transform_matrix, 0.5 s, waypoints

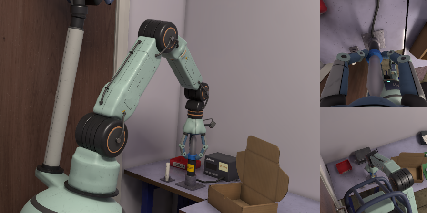R 450 170 125, 1 0 -100, -50 -86 0, 31, tips 0 -21 145, 17 19 145, -23 6 146. Base. Camera -690 -1282 633, 55 82 -17, 83 -55 6
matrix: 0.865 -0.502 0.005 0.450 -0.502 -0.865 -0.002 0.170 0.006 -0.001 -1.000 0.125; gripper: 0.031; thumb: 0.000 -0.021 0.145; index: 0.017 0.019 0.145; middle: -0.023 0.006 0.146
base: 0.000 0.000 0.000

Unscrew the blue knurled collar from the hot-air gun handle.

matrix: 0.861 0.509 0.004 0.447 0.509 -0.861 0.002 0.172 0.005 0.001 -1.000 0.126; gripper: 0.016; thumb: 0.000 0.008 0.128; index: -0.012 -0.013 0.119; middle: 0.019 -0.007 0.118
